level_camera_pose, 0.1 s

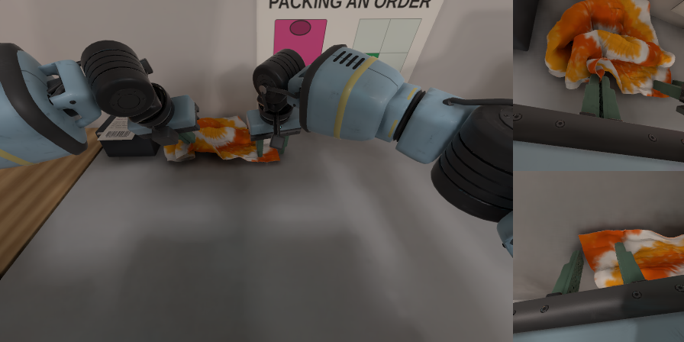R 35 344 461, -2 96 27, -98 4 -22, 44. L -148 280 421, 15 81 58, 98 -18 0, 2. Base. Head 0 42. Camera 364, 0 67 74, 100 0 0
R509586365498596527402504478044 L463570355515581558598482500002 B500500500 E500500

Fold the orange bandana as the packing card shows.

R509588365 L463570355515580558598482500001
